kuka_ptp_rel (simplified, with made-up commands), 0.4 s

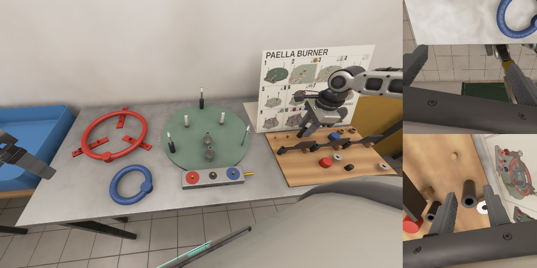R joints 55 95 -80 97 90 -65 -62, 308 -529 904, 0 0 -100, 90 -44 0, 37. L joints 73 62 -60 121 91 -107 28, 367 254 1066, 0 0 -100, -50 -87 0, 110. Torso joints 474. Base. Head -22 52. Camera 110 -28 1340, 58 -23 -78, -37 -93 0

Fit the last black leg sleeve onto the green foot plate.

R: PTP_REL {A1 -0.02, A2 -0.07, A3 0.01, A4 0.09, A5 -0.11, A6 -0.02, A7 0.20}
R: GRIP(12.9)
